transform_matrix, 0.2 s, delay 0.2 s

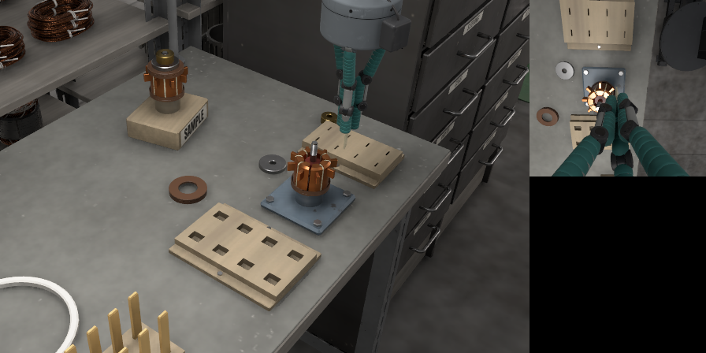R 527 83 154, -1 -1 -100, -78 -62 2, 3. Camera 247 849 689, 37 -69 -62, -86 -50 4
matrix: 0.624 -0.781 -0.015 0.527 -0.781 -0.624 -0.013 0.083 0.001 0.020 -1.000 0.154; gripper: 0.003

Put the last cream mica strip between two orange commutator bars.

matrix: 0.720 -0.694 0.001 0.555 -0.694 -0.720 -0.005 0.131 0.004 0.003 -1.000 0.147; gripper: 0.000
